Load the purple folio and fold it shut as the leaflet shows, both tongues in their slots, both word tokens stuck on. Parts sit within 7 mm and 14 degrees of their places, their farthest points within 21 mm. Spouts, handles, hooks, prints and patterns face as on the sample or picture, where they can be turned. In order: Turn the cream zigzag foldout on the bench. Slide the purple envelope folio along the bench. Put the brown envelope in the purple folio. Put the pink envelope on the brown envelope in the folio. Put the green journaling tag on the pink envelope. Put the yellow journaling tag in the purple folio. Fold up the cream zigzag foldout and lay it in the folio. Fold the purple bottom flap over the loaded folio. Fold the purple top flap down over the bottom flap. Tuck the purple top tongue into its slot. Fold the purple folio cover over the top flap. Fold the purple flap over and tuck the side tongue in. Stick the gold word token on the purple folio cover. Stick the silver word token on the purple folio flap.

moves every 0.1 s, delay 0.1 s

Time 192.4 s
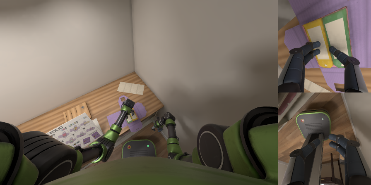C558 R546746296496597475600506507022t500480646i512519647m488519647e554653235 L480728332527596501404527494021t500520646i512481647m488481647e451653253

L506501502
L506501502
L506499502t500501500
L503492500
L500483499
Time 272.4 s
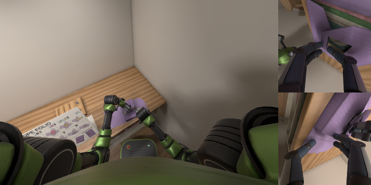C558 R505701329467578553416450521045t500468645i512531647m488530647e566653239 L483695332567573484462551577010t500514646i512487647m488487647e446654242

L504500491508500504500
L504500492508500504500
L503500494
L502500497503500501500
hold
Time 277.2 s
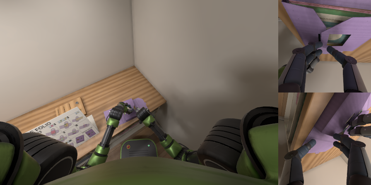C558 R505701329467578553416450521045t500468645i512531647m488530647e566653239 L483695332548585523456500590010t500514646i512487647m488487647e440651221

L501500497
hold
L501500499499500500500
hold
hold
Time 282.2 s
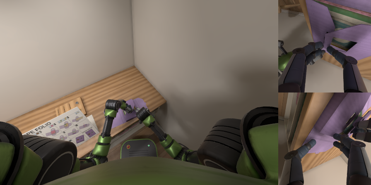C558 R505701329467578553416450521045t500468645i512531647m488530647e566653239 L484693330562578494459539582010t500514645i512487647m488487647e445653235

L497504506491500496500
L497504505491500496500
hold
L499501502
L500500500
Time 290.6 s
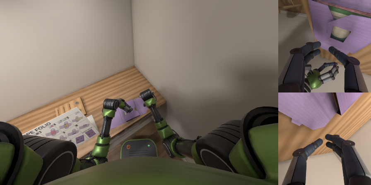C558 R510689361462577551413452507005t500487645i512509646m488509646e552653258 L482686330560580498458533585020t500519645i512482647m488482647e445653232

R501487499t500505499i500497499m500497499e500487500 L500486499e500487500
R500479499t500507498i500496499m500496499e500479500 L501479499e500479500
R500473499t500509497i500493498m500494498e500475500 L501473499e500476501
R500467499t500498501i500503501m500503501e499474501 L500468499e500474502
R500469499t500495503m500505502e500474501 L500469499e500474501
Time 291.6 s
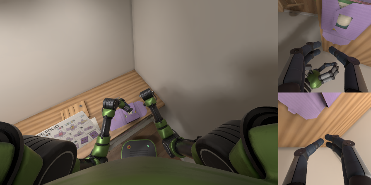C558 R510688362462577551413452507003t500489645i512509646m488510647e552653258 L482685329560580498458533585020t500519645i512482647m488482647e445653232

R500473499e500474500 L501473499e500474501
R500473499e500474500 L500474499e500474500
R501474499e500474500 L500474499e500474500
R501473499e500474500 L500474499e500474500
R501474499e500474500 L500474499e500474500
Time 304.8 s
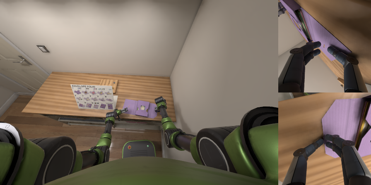C558 R554744346479598504404479518004t500489645i512510646m488510647e555652268 L464743349564555553429569513017t500516645i512482647m488482647e446654244

R494498500497500483500 Lt500506502
R494498501496500481500
R494498500497500481500 Lt500507502
R494498501497500484500
R494499501498500489500 Lt500508502
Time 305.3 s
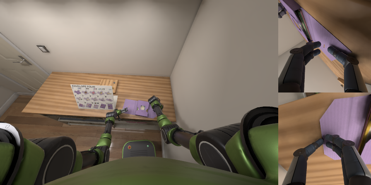C558 R551744346505600499402505518004t500489645i512510646m488510647e549650276 L464743349564555553429569513017t500516645i512482647m488482647e446654244

R495499501499500496500
R496499501501500504500 Lt500509502
R497499500502500510500
R499493499502500510500 Lt500510503
R500487500501500508500t500498500i500503500m500503500 L501501497
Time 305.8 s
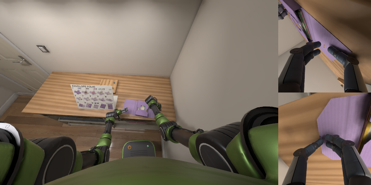C558 R549744347505600499402505519004t500489645i512510646m488510647e550650275 L464742349564555553429569513018t500517645i512482647m488482647e446654244

R499487504502500510500 L501497498t500510503
R496492509503500515500t500496500i500504500m500504500 L500492498
R493496512504500519500 L496488499t500509502
R493497513504500520500t500496500i500504500m500504500 L490485501t500506501
R493497512504500521500 L482485502t500497499
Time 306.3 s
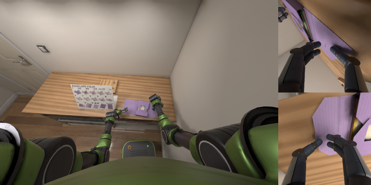C558 R547740350484599503403484518012t500485645i512514646m488514647e553651272 L463740348564555553429570513027t500526647i512482647m488482647e447654241

R494497512504500520500t500497500i500504500m500504500 L475487503t500493498
R495498511504500519500 L474490504t500493498
R495498510504500516500 L478493504
R497498507503500511500 L485495503
R498499503501500507500 L492497501
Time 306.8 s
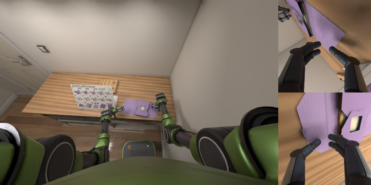C558 R544739355459591508411459517019t500481645i512518646m488518647e555651273 L454735350564555553430570513021t500520646i512482647m488482647e446654242

R499499501
L499499499
hold
hold
R499504499 L500508499
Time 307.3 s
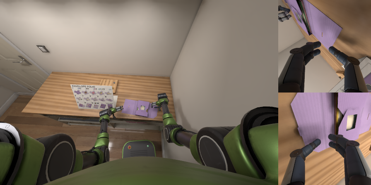C558 R543739356454588508413453517019t500481645i512518647m488518647e556651273 L452735351564555553429570513020t500520645i512482647m488482647e446654243

R498509499 L501516499
R497512499 L502521499
R497511499 L503519499
R498507499 L506513498
L508506497
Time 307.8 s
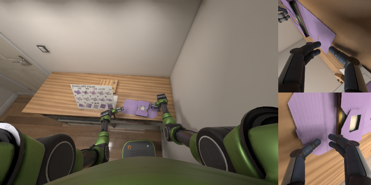C558 R542743356454588508413453517019t500482645i512518647m488518647e556650275 L453742350564555553430570513020t500520645i512482647m488482647e446654246

R500501499 L507496497
Rt500498501 L505487497
L505477498t500499500
L508468499
L516458497t500497500
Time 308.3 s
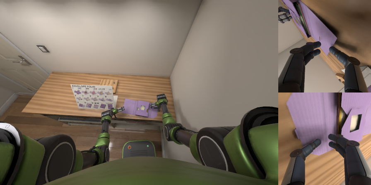C558 R543743356454588508413453516019t500482645i512518647m488518647e556650276 L456736350564555553429569513022t500521646i512482647m488482647e447654242

Rt500498501 L525450495
L536448493
Rt500497501 L544452491t500497499
L552460489
L558470488
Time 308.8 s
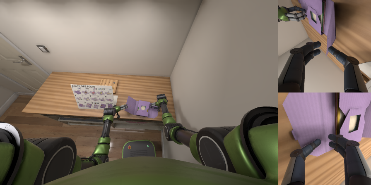C558 R543743357454588508413453516019t500482645i512518647m488518647e556650276 L470715348564556554429569513017t500517645i512482647m488482647e446653231

L560481487
L557491487t500502501
Rt500496502 L542499490t500504502
L524504493t500505502
L510504498
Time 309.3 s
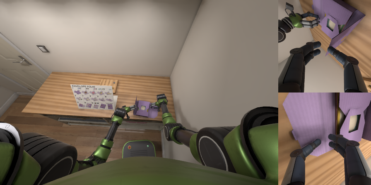C558 R542743356454588508413453516019t500482645i512518647m488518647e555650276 L491711344564555553429569513019t500518646i512482647m488482647e442653230

L503502499t500501500
Rt500495501
hold
hold
L501502499501500507500t500497499i500502499m500502499
L501505499503500514500t500493498i500505499m500505499
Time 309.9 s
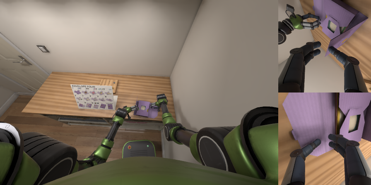C558 R542743356454588508413453516019t500482645i512518647m488518647e556650276 L492712343563556553428568513019t500519646i512482646m488482646e442653231

L502507500504499520500t500497499i500502499m500502499
Rt500495501 L501508500504499522500t500493498i500505499m500505499
L501507500504499522500t500501501i500499501m500499501
L501506499504500522500t500497499i500503499m500503499
L501504499505500522500t500500502i500501501m500501501
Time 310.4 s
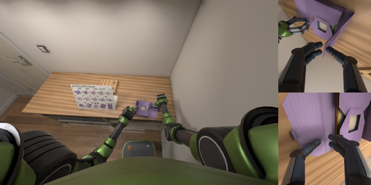C558 R542743356454588508413453516019t500481645i512518647m488518647e556650276 L492716343543570557410542516010t500513644i512486646m488486646e442653235

Rt500494502 L501503500505500522500t500498501i500503501m500503501
L500502500504500521500t500498501i500503501m500503501
L501501500503500519500t500496500i500504500m500504500
L500501499502500513500t500495500i500505500m500505500
L500500499t500495500i500505500m500505500
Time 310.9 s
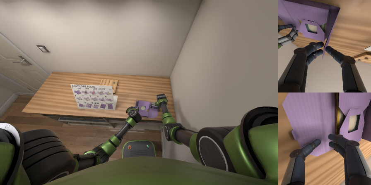C558 R542743356454588508413453516020t500481645i512518647m488518647e556650276 L491717344521576561402513518002t500509645i512491647m488490647e445654241

Lt500501500i500505500m500501500
Lt500495497i500503498m500505497
Rt500494502 Lt500488494i500507496m500510495
R500502498 L501500499500500501500t500481490i500511494m500514493
L507499498502500508500i500511494
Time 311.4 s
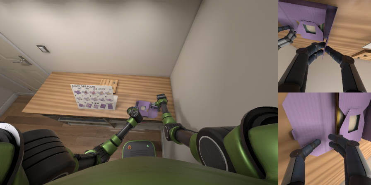C558 R542743356454588508413453516020t500481645i512518647m488518647e556650276 L491717344519576562402510518000t500507644i512495646m488492646e445654241

L513496497503500515500m500515493
L521494495504500519500
L527492495504500520500
L535494493503500514500
L540497492501500508500
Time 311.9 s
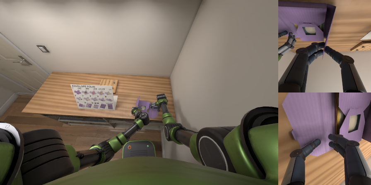C558 R542743356454588508413453516020t500481645i512518647m488518647e555650276 L500715342500576565403485518000t500506644i512495645m488492646e453653249

L540502492
L536506493
L524510495499500498500
L512510497499499496500t500488494i500508497m500513494
Rt500493502 L504508498499500493500t500496498i500502499m500505498
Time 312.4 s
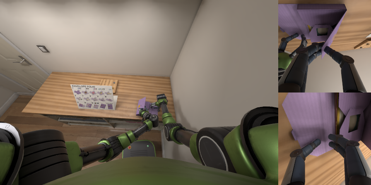C558 R542743356454588508413453516019t500481645i512518647m488518647e555650276 L513718340499576565403484517000t500506644i512495645m488489647e463652254

L501505499499500491500t500501500i500499500m500501499
L501502499498500489500t500503500i500498500m500500499
L502501499498500488500t500501500i500499500m500503499
L503501499497500485500t500501500i500498500m500502499
L503502499497500482500t500506500i500493500m500498498
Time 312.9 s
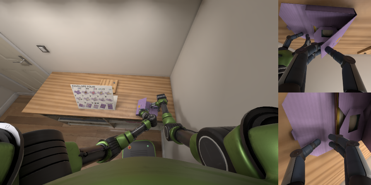C558 R542743356454588508413453516020t500481645i512518647m488518647e555650276 L515719340510577564402498518003t500509644i512494645m488485648e460652253

L502501499498500486500t500508501i500492501
Lt500508501
Lt500504501i500496501m500499500
Lt500501500m500500501
Rt500493503 Lt500499500
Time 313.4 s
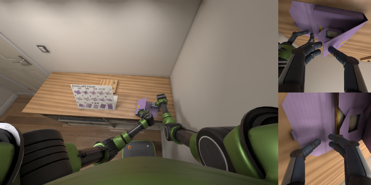C558 R542743356454588508413453516020t500481645i512518647m488518647e555650276 L516720339521576562402512518016t500518645i512485646m488483647e456653250

L500499499499500499500i500499500m500501500
L501500499498500492500
Rt500492502 L502502499497500484500t500502500i500497500m500498499
L502503499496500479500m500498500
L503503499496500477500
L503504499496500476500
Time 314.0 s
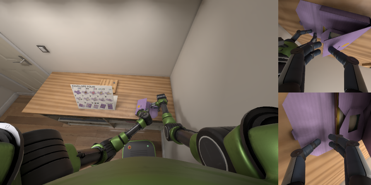C558 R542743357454588508413453516020t500481646i512518647m488518647e555650276 L517721339534573559406531517019t500519645i512483646m488482646e451654247

Rt500492501 L503506498496500476500t500503500i500497500m500497500
L503507499496500476500i500497500
L500509499496500477500
L488512501497500481500
L473517503498500487500t500503500i500497500m500497500
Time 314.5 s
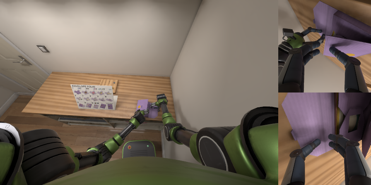C558 R542743357454588508413453516020t500481645i512518647m488518647e555650276 L519723339557561555421560514024t500521645i512480646m488480647e447654243

L461519506
L456520507500500500500i500498500m500498500
L462518506501499508500
L472515504503499516500t500503500i500497500m500497500
L481511503504500520500
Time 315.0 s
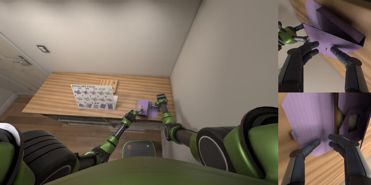C558 R542743357454588508413453516020t500480645i512518647m488518647e556650276 L503732342560558554425565513030t500524645i512477647m488477647e445654239

Rt500493502 L486509502504500521500t500504500i500496500m500496500
L486508503503500515500t500504500i500497500m500497500
L485508502t500505500i500496500m500496500
L484510502499500497500t500505500i500496500m500496500
L484512502498499490500
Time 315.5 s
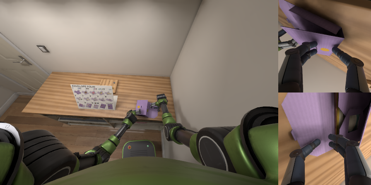C558 R542743357454588508413453516020t500481645i512518647m488518647e555650276 L496736343546568557413546516040t500529645i512472647m488472647e445654241

L487512501497499485500t500501500
L492509501498500484500
L501504499499500490500
L509498498500500498500
L515496497501500504500
